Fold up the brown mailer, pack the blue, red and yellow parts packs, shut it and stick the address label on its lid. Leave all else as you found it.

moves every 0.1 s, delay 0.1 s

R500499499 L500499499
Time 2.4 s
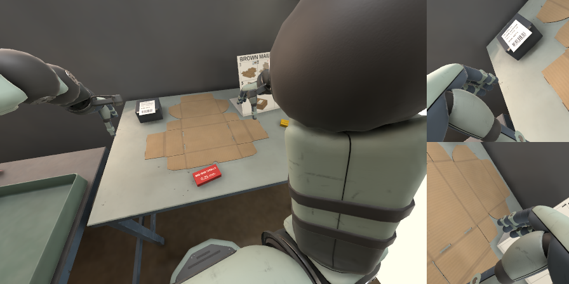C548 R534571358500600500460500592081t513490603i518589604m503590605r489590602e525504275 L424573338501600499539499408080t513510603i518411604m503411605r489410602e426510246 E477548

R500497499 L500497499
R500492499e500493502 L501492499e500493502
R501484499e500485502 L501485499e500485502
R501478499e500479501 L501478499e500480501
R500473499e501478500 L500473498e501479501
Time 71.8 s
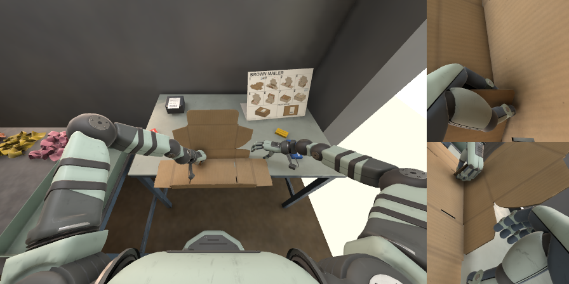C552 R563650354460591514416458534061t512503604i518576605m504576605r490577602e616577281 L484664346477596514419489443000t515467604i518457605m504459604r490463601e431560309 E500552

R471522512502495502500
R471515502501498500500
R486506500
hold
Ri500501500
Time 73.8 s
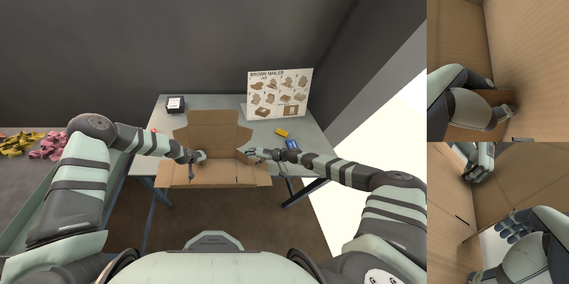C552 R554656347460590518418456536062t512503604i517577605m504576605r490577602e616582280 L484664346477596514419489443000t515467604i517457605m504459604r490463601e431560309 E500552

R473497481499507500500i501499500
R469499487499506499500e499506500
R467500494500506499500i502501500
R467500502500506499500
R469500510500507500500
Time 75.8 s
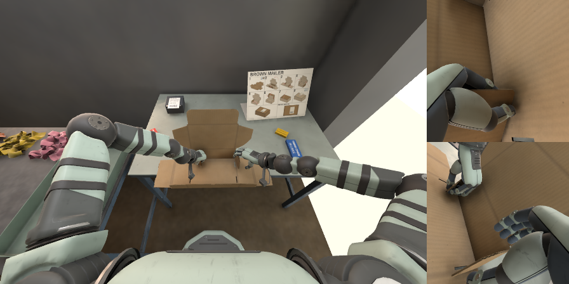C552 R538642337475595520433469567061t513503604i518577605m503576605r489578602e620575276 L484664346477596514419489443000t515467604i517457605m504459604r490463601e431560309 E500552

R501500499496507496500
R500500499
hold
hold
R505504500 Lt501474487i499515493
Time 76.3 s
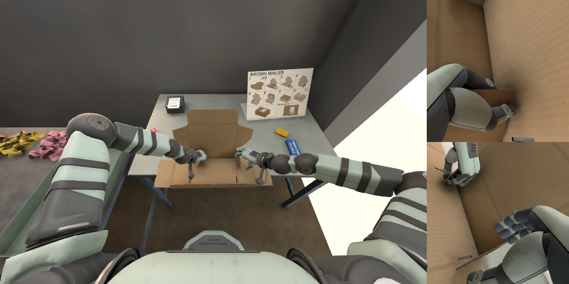C552 R538642336482597517438475574061t513503604i518577605m503576605r489577602e619574277 L484664346477596514419489443000t515467604i517457605m504459604r490463601e431560309 E500552

R510508499 Lt500480491i499511495m499503498r500501499
R508510498 Lt500483493i500509496m499502499r500501500
R503508499 Lt500486495i500507497m500501499
R500507499 Lt500488496i500506498
R499507498 Lt499489496i500505498m501500500r500499500
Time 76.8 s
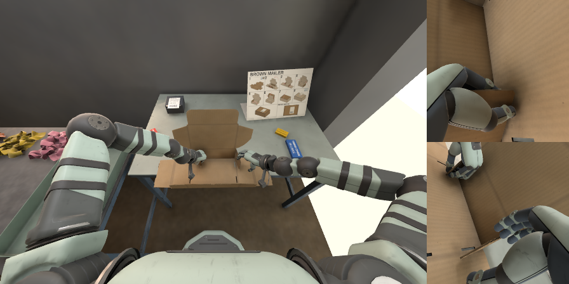C552 R541646336481597517438475574061t513503604i518577605m503576605r489577602e620575275 L484664346477596514419489443000t515468604i517457605m504459604r490463602e431560309 E500552

R499507498 Lt499490497i500504499m500500501
R499508498 Lt499491497i500503499m500499501
R500508498
R501507499498500499500 Lt499492497
R501507500
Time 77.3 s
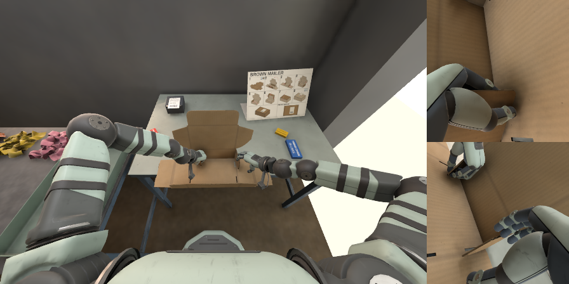C552 R541647335481596518438473574062t513503604i518577605m504577604r489577602e620576276 L484664346477596514419489442000t514468604i517457605m504458605r490462602e431560309 E500552

Rm499499502 Li500503499
Rm499499502
Rm499499502 Li500502499
Rm499499502
Lt500492498
Lt500494499
Rm499499502 L497506497499498501500t500498500i500501500
L497504496499497501500t500500499i500499500
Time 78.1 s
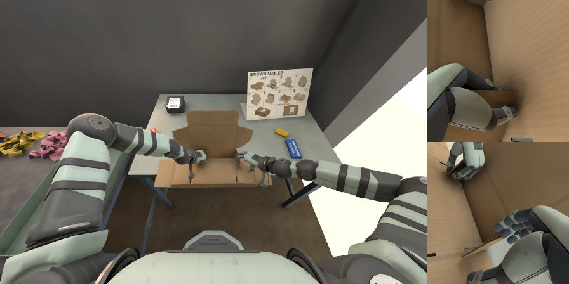C552 R541647336480596518438473573061t513503604i518577605m503576605r489577602e620576276 L484664346477596515419490442000t514469605i517456605m504457605r490462602e431561310 E500552

Rm499500502 L497502494498496501500t500501499m500499500
L497501493498496500500i500499500m500498500r500499500
Rm499503502 L497499494499496500500t500501500i500498500m500498500
Rm500502501 L497498494500496500500t500502500i500496500m500496500r500497500
Ri500498501m501503500 L498498495t500503500i500495500m500496500r500495500
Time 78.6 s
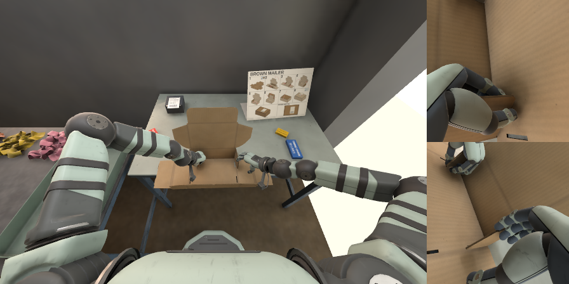C552 R541649334481597517438475574061t513503604i518578605m502575607r489577602e620577275 L483663343476596511424488437004t514472604i517455605m504456605r489459603e431559308 E500552

Ri499497501 Lt501503500
L500499499i500498500r501499499
Ri499496501m502502499 Lt501500500
Ri499495500 Lt500499500
Rm502502499 Lr500501500
Ri499495500
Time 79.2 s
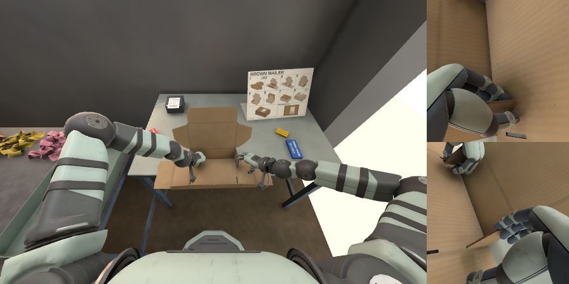C552 R541649334482597516438476574062t513503604i518578605m502576606r489577602e620576275 L483663342476596511424489436011t514475605i517451604m504452605r490456601e431559308 E500552

Lt500498499
Ri498495501m502503500 L499499498
Ri498494501
Rm503504500
L499500499
Ri498493500 Lt500500501
Rm503504499
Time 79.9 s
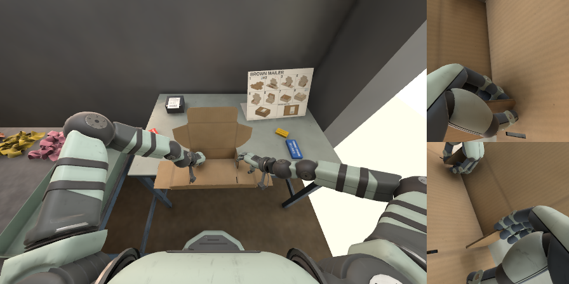C552 R541649334481597516438476574062t513503604i518578605m503575605r489577602e620576275 L483663342476596511424489436010t514474604i517451604m504452605r490456602e431559308 E500552

R499501499m503505499 L499499499
R499502499i498493500 L499497499
R499503500m503506500 L499495499
R499505500 L500495499t500500499
R499506500 L500495499500499500500
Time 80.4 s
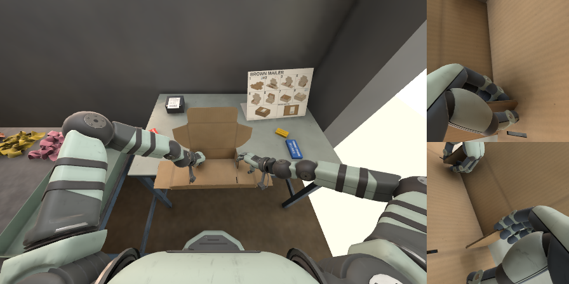C552 R541649335481597517438475574061t513503604i518577605m503575604r489577602e620577275 L483662342476596511424489436010t514474605i517451604m504452605r490456602e430558308 E500552

R500507501m503507501 L500496499
Ri497492500m503507501 L500497500
R499504500
hold
Ri496492501m502507501 Lt500499500
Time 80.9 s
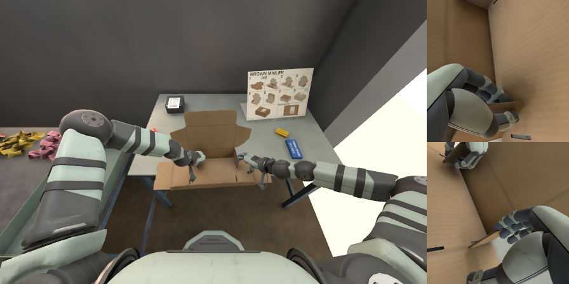C552 R541650335481597517438475574061t513503604i519577605m504576605r489577602e620577276 L483660342476596511425488435011t514475604i517451604m504452605r490456602e431557308 E500552

hold
L498500499t498497501i501501501m499502501r499501500
Ri497491500 L496499498500499500500t498500500i501502501m499504501
Ri497491500 L495499498i501503500
L497500499500499500500i500505500m500505500
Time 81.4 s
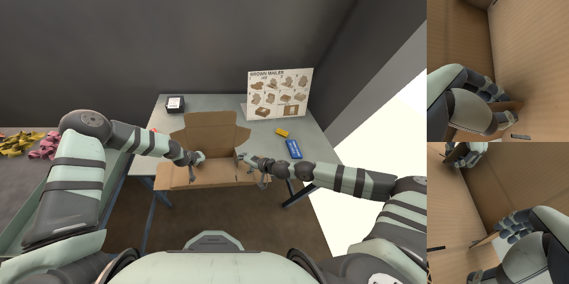C552 R541650335481597517438475574062t513503604i518577606m503576606r489577602e619578276 L482660341475596511425488435009t513474605i518451605m503453606r489457602e430557308 E500552

Ri497491500 Li500505500
Rm503507500 Li500505500
Lt500494499i500501499m500501499r500503501
R499500499i497491500 L499501499t502483495i499506496m501504497r500504501
R499497498i497490500 L499503499t503473489i499511493m501507495
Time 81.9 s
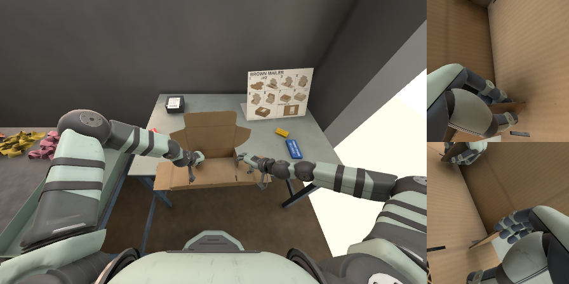C552 R541650335481597517438475574061t513503604i518577605m503576606r489577602e619578276 L482660341475596511426488434004t512475604i518457605m503458605r489458602e430557307 E500552

R499495498m503507499 L499505499t504472486i499513493m501509495r502507497
R499492498 L499507498t503474487r502505497
R500484494 L498507497i497513493r502506497
R502473487502499501500 Li499514493r501504498
R503473476504497502500i500502500m499500500
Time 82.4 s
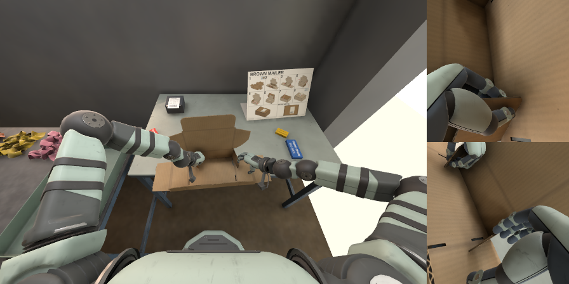C552 R541647334481597516438476574060t513503604i516570606m505580605r489577602e620576274 L482662341475596511426489434000t513469603i517459604m504460604r490462602e430558308 E500552

R500481465507494504500i502507500m498495500
R497490459508492506500i503508500
R496494457509492507500m499496500
R496496467508493506500
R497498484
